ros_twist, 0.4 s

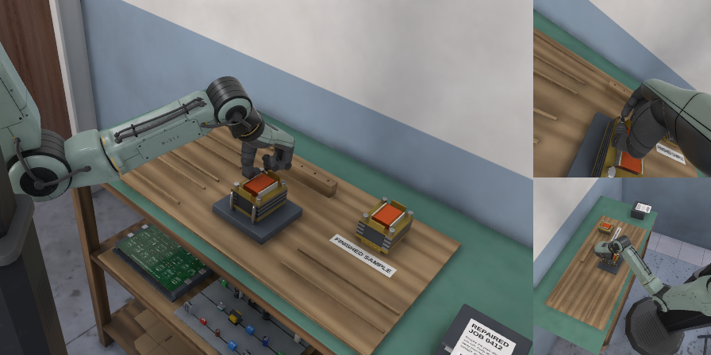R 251 -512 88, 1 0 -100, 54 -84 1, 6, tips 22 38 129, 24 74 131, 8 53 89, -13 48 80. Base. Camera -632 -324 744, 79 -18 -59, -16 -98 9

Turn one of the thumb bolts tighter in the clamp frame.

twist: {linear: {x: 0.000, y: 0.000, z: 0.000}, angular: {x: 0.00, y: 0.00, z: 0.00}}
gripper: {position: 0.001}
thumb: {thumb_x: 0.003, thumb_y: 0.007, thumb_z: -0.001}
index: {index_x: 0.003, index_y: -0.012, index_z: 0.000}
middle: {middle_x: 0.000, middle_y: 0.000, middle_z: 0.000}
ring: {ring_x: 0.000, ring_y: 0.000, ring_z: 0.000}
cmd_vel: {linear: {x: 0.000, y: 0.000}, angular: {z: 0.000}}
